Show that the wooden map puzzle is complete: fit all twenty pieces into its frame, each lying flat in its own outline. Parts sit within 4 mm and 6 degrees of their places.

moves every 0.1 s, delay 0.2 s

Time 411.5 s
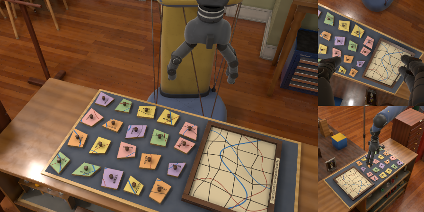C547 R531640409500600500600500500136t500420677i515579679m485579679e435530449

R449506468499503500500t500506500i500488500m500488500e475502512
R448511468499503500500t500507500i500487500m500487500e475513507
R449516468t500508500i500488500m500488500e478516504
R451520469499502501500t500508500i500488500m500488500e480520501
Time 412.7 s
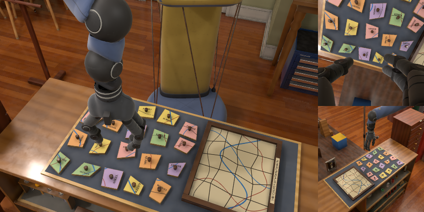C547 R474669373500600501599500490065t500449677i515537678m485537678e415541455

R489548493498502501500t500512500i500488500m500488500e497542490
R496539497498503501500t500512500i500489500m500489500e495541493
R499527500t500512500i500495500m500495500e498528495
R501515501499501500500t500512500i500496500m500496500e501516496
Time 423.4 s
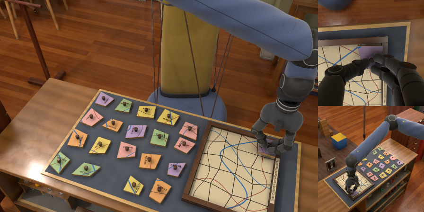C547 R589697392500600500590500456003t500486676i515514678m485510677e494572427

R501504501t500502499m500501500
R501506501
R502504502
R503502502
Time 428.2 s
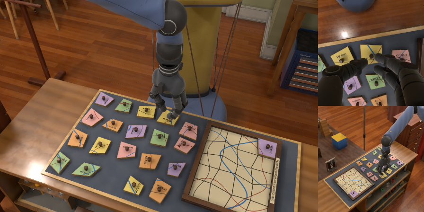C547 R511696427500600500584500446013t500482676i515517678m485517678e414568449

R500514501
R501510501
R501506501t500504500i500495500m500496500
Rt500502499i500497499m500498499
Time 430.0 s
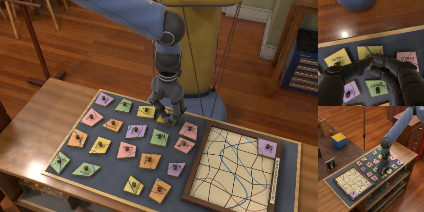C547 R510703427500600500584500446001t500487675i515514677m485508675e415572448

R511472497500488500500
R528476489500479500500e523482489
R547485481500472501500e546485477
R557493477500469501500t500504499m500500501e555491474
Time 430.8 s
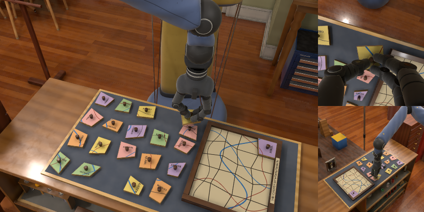C547 R533691417500600501600501494001t500487675i515513678m485509676e437562438

R557499477499468499500e557497488
R558499477499469500500e559498490
R556500477499469500500e558498493
R547504481499469499500e550499496
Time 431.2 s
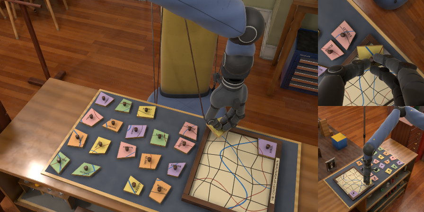C547 R557691406500600501592500539001t500488675i515514678m485508675e463560431

R535508486499469499500
R519511493499475499500
R506511499499483500500
R500506501499492499500t500504498
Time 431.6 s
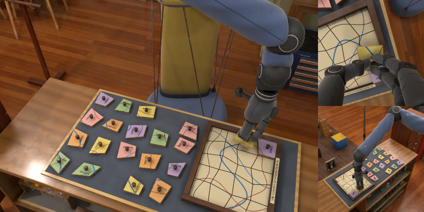C547 R577693397500600501565500576000t500488675i515514678m485508675e485558429

Rt500503499i500493498m500501501
R500499501499500500500t500501500i500495499m500503502
Rt500500501
Ri500496499m500503501
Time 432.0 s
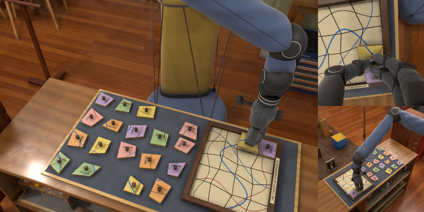C547 R578696397500600500553500585001t500487675i515514678m485508675e487559429

R502500502500499500500
R502500503t500502499i500497499
R502501503500499500500
R501501501
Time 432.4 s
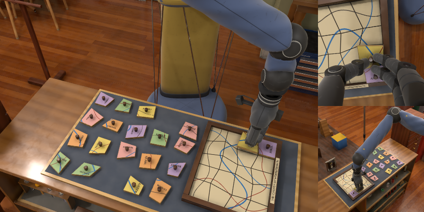C547 R579696397500600500552500585004t500485677i515513678m485511677e488559429

R501503501
R501505501
R502504502
R503502502
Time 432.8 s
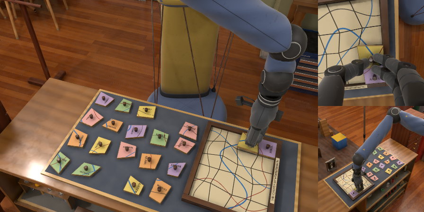C547 R579698397500600500551500586004t500486676i515513678m485512677e488560429

R503501502500499500500
R502502501t500501499i500498499
Rt500501500i500499500
Rt500499500i500501500m500501500
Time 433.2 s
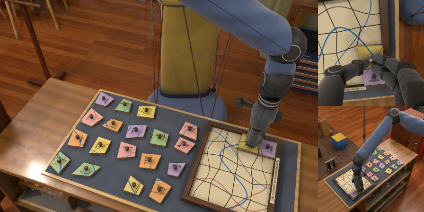C547 R579699398500600500551500586004t500486676i515513678m485512677e489561429

Rt500497500i500502500m500503500
Rt500496500i500504500m500504500
Rt500495500i500505500m500505500
Rt500495500i500506500m500505500
Rt500495501m500504501
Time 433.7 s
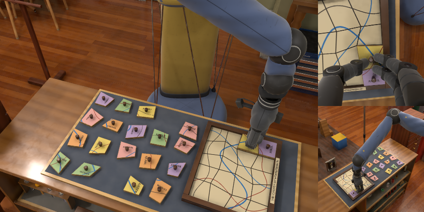C547 R579700397500600500551500586009t500483676i515515678m485514677e489562428

Rt500496501i500504500
R500494501t500497501
R499489501t500497501i500499500
R492483502500502500500t500499500
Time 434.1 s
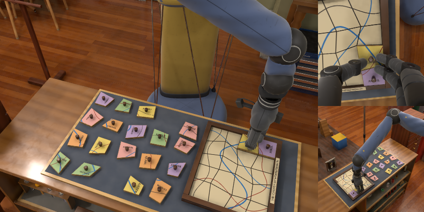C547 R579700398500600500551500586018t500479676i515521678m485519678e489562428

R481481505500504500500t500504500i500496500m500498500e480488502
R463486507500506500500t500503499i500499500e465490503
R447493510500507500500t500506498i500497499m500495499e450494505
R435498512500508500500t500502500i500499500m500499500e439498508
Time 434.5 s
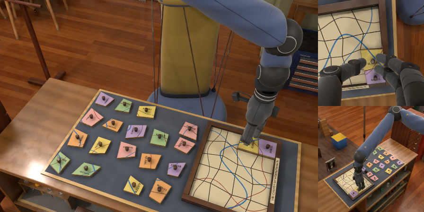C547 R574693399500600500554500584017t500479677i515519678m485518678e484558429

R430498512501509500500t500504499i500497499m500497499e436498511
R429499513501509501500t500499500i500500501m500501500e435499514
R429499513501509501500t500499501e435498518
R429499513500509501500t500498501i500500501e435498522
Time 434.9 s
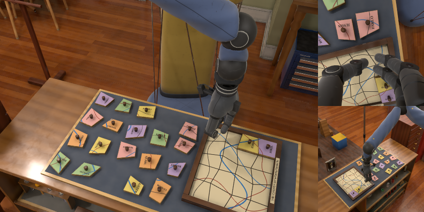C547 R546693403501600500564500577010t500483676i515517677m485515678e459555433

R429499513500509501500e436500525
R429499513501508501500e438501528
R429499513501508500500e439502532
R429498512500509500500e439502536
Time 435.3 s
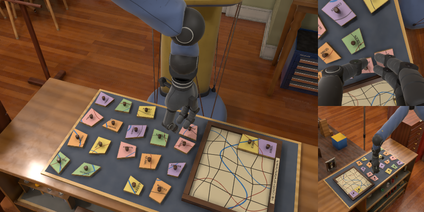C547 R516693409500600499573500568013t500481677i515517678m485516678e431553442

R429498513500509501500e442503538
R433499513501509501500e449505537
R439500511501509501500
R451501508500508501500e459520532
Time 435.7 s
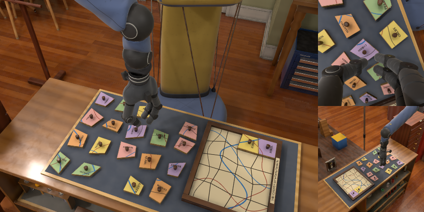C547 R486693414501600499581500559013t500481677i515517678m485516678e406554458

R462504507500508501500e467524526
R476506505500507501500
R488506503500505501500
R496504502
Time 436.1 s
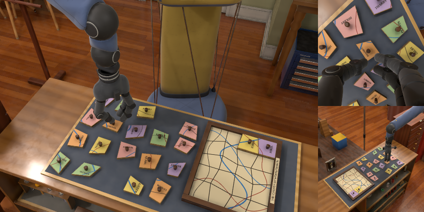C547 R466694417501600500588500548013t500481677i515517678m485516678e388560472

hold
hold
R501498501
R501499501
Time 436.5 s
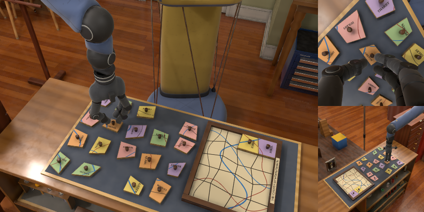C547 R464696418500600500589500546013t500481677i515517678m485516678e386562474

R502503501
R502508501501500500500
R501512501e500516497
R501513500e497523499
R501510501e494520502
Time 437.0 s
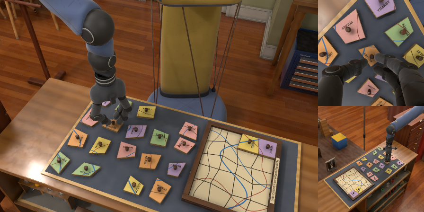C547 R464699418500600501589500546013t500481677i515517678m485516678e386563473

R501506502t500504500i500496500m500497500
Rt500502499i500498499m500499500
Rt500505498i500495498m500496499
Rt500508497i500493497m500494498
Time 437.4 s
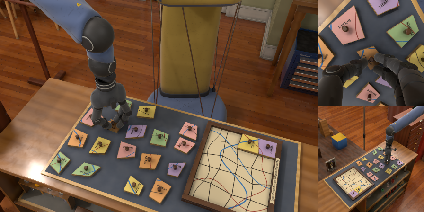C547 R464703418500600501589500546010t500483676i515515678m485516678e385569473

Rt500509497i500493498m500493498
Ri500493498
Ri500492498
Ri500491497
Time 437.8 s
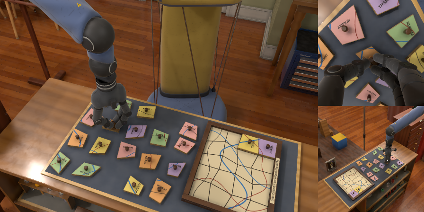C547 R464703418500600501589500546002t500487675i515514678m485510676e385569473

Rm500499500
hold
R501498501
hold
R501496501t500505498
R501492501i500492497
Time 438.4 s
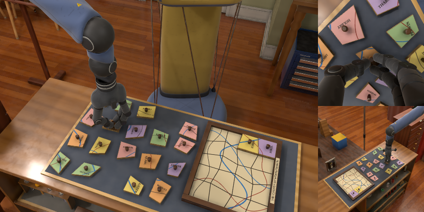C547 R464703418500600501589500546001t500487675i515514678m485508676e385569473

R501487501
R505478500500496500500m500501500
R512471499500491500500
R531474497500485500500t500504499e517484485
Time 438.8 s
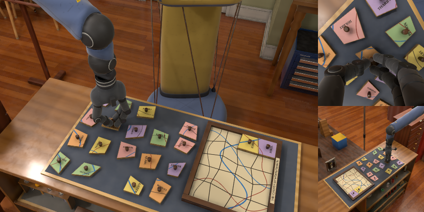C547 R464699418500600501589500546001t500487675i515513678m485508676e385568473

R550485495500480501500e535486468
R563493493500477501500e545491460
R567497493500477500500t500505498e547495461
R566498493500477500500e549497463
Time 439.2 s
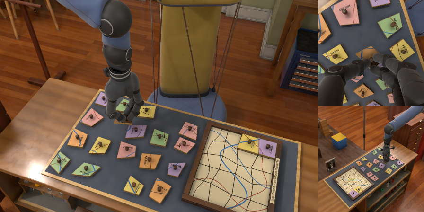C547 R479691416500600500575500566001t500487676i515513678m485508676e392562467

R565498493500477500500e550499465
R566499494500477499500t500504499i500493498e552498468
R566499494500478499500e555499470
R566498493499478499500e556499473
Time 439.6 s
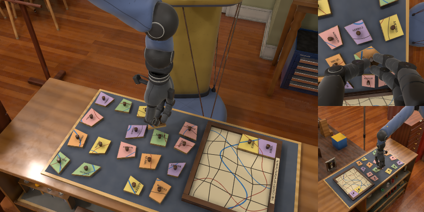C547 R506691412499600501549500587001t500487676i515513678m485508676e414560450

R566498493499477499500e557499476
R566498493499477499500t500503499i500494498m500501501e557500479
R565499493500477500500e559501481
R564499493500477500500t500502499e559500484
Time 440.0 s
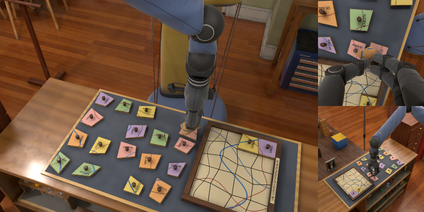C547 R534691409500600500518500598001t500487676i515513678m485508676e439558438

R561500494499477499500i500495498m500501500e556499488
R551504495499478499500m500501500
R538508497499479499500t500502499
R520510499499483499500
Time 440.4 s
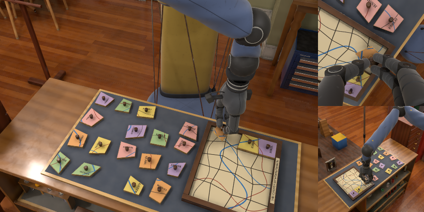C547 R560691405500600500485499599003t500486676i515513678m485510677e464557431

R507510500499488499500
R501506501500493500500t500503499i500495498
Rt500504499m500499500
R501499501i500494498
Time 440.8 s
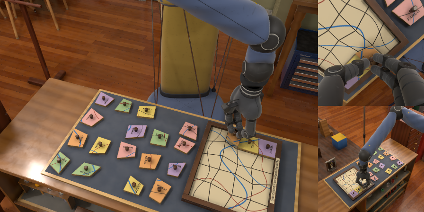C547 R567696404500600500463500593003t500486676i515513678m485510677e475558430

R501499501499501499500
Rt500503499i500495498
R500499501500500500500m500501500
Rt500502499
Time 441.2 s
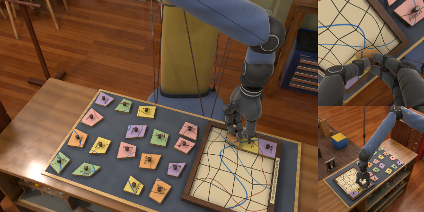C547 R567696404500600500462500593002t500486676i515513678m485509677e475559430

Rt500501499i500496498
R501499501500501500500i500496499m500501501
R501499502500504500500t500502499
R500499502500507500500t500504499i500495499m500499500
